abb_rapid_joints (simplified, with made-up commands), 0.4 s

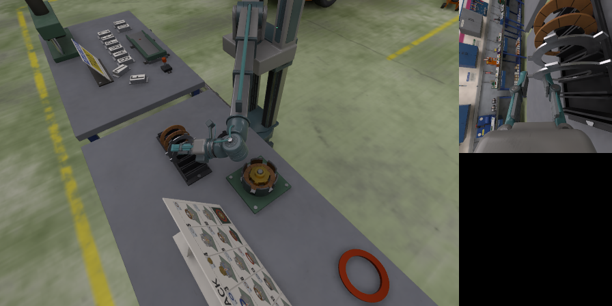R joints -49 86 200 200 -69 -97 -16, 753 481 117, 60 -72 -35, -50 0 -86, 28. Torso joints 599. Base. Camera 862 976 735, -33 -49 -81, -82 58 -2
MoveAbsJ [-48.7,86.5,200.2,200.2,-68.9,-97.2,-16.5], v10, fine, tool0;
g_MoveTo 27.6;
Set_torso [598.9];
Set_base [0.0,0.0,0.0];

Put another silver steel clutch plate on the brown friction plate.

MoveAbsJ [-48.7,87.3,199.7,199.7,-69.0,-97.5,-17.2], v10, fine, tool0;
g_MoveTo 0.0;
Set_base [0.0,-0.1,0.0];
